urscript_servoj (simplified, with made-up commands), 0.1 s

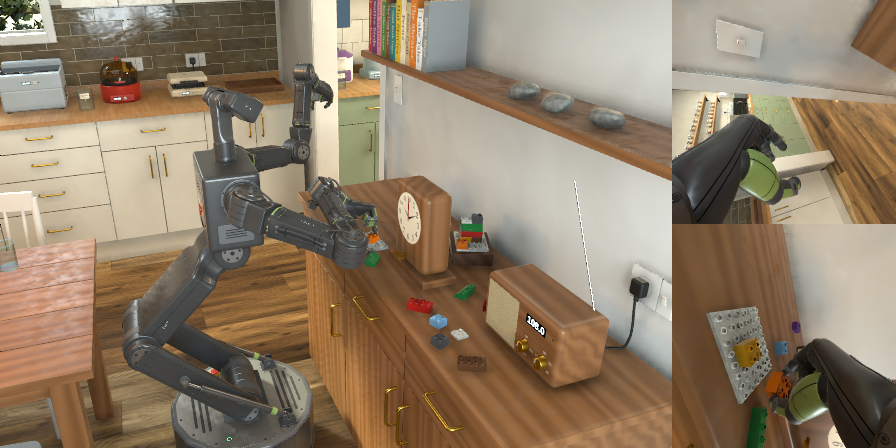R joints 73 43 -73 138 32 -106 41, 433 -172 56, 30 -48 -82, 90 44 7, 16, tips 15 25 125, 15 66 126, 7 45 63, -10 43 56, -22 42 51. L joints 80 24 12 86 -23 -115 -55, 481 540 304, -8 61 -79, -99 -12 1, 26, tips 15 -18 124, 15 -75 126, 7 -43 74, -10 -40 66, -22 -39 59. Torso joints 330. Base. Camera -191 -1800 888, 27 87 -41, 95 -31 -2
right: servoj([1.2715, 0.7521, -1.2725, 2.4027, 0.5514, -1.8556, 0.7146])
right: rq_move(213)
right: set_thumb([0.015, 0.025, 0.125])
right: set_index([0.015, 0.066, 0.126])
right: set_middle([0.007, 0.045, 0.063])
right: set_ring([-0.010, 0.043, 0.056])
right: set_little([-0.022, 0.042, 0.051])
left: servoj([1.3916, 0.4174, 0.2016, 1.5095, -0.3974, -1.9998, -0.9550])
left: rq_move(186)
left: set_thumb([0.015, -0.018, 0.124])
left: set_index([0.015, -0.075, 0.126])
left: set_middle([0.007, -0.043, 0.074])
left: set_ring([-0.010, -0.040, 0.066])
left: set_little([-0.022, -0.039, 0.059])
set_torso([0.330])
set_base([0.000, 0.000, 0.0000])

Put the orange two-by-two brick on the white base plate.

right: servoj([1.3215, 0.6617, -1.3431, 2.3466, 0.5898, -1.9952, 0.8796])
right: rq_move(254)
right: set_thumb([0.017, 0.040, 0.121])
right: set_index([0.017, 0.051, 0.121])
right: set_middle([0.006, 0.045, 0.063])
right: set_little([-0.021, 0.041, 0.051])
left: servoj([1.3884, 0.4173, 0.2032, 1.5128, -0.3968, -2.0001, -0.9552])
left: rq_move(187)
left: set_little([-0.021, -0.039, 0.059])
set_torso([0.331])
set_base([0.000, 0.000, -0.0002])
